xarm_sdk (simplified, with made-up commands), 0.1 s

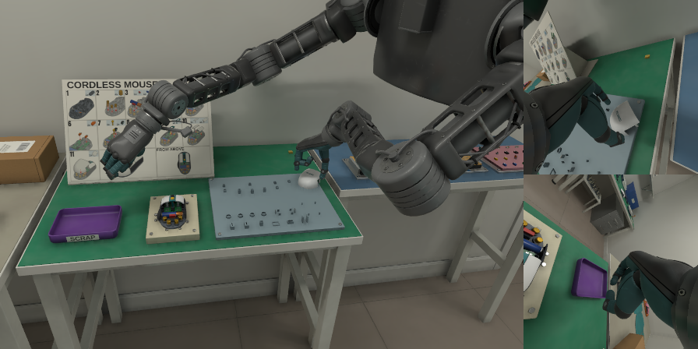R 714 -257 111, 41 -34 -84, 70 72 5, 4, tips 17 33 106, 18 61 108, 6 44 74, -10 40 66. L 190 -190 48, 0 0 -100, -50 86 0, 46, tips 15 -5 124, 15 -88 126, 7 -43 74, -10 -40 66. Base. Camera 768 603 587, -40 -77 -50, -90 44 5
right.set_servo_cartesian([713.8, -257.3, 111.0, 176.9, 32.2, 134.2])
right.set_gripper_position(37)
right.move_thumb(17.3, 33.1, 106.3)
right.move_index(18.3, 61.1, 108.0)
right.move_middle(6.5, 43.5, 74.2)
right.move_ring(-10.1, 40.2, 66.0)
left.set_servo_cartesian([190.2, -189.8, 48.0, -179.9, -0.1, -149.7])
left.set_gripper_position(403)
left.move_thumb(15.1, -5.3, 124.4)
left.move_index(14.8, -88.1, 125.7)
left.move_middle(6.6, -43.4, 73.8)
left.move_ring(-10.0, -40.4, 66.1)
base.move(0.0, 0.0, 0.0)

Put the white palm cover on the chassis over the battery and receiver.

right.set_servo_cartesian([713.6, -257.3, 110.9, 176.9, 32.2, 134.2])
right.set_gripper_position(36)
right.move_thumb(17.3, 32.6, 106.5)
right.move_index(18.3, 60.9, 108.0)
right.move_middle(6.5, 43.6, 74.3)
right.move_ring(-10.0, 40.5, 65.8)
left.set_servo_cartesian([191.4, -189.8, 31.1, -179.9, -0.2, -149.7])
left.set_gripper_position(402)
left.move_thumb(15.1, -5.4, 124.4)
left.move_index(14.8, -88.2, 125.7)
left.move_middle(6.6, -43.4, 73.4)
left.move_ring(-10.0, -40.2, 65.7)
base.move(0.1, 0.0, 0.0)
